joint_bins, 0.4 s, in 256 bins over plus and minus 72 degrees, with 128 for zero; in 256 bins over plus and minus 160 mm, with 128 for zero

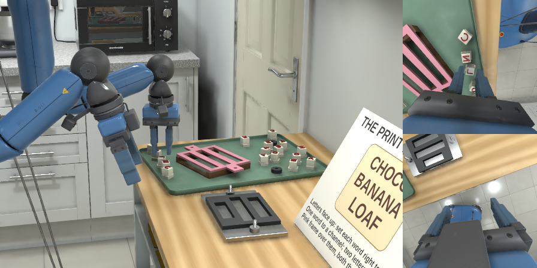R joints -10 -8 138 0 -110 0, 404 -158 177, 34 6 -94, 17 -99 0, 94. L joints 15 -6 116 0 -110 77, 381 299 59, 0 0 -100, -100 -4 0, 28. Torso joints 770. Base. Camera 689 -1404 661, -11 95 -31, 99 12 0

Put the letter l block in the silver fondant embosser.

128 128 128 128 128 128 255 128 127 128 128 129 130 77 128 128 128 128
